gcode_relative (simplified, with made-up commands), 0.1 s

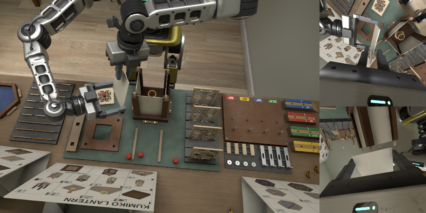R 447 -89 1056, -48 84 -27, -87 -50 0, 103. L 434 -51 1180, 14 -22 -96, -47 84 -26, 24. Base. Camera 822 78 1746, -45 -1 -89, -8 100 3

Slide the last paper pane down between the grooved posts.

T1 G91 G1 X0.0 Y0.0 Z0.0 A0.0 B0.0 C0.0 S92.0
T2 G91 G1 X0.0 Y-0.4 Z0.5 A0.0 B0.0 C0.0 S0.0
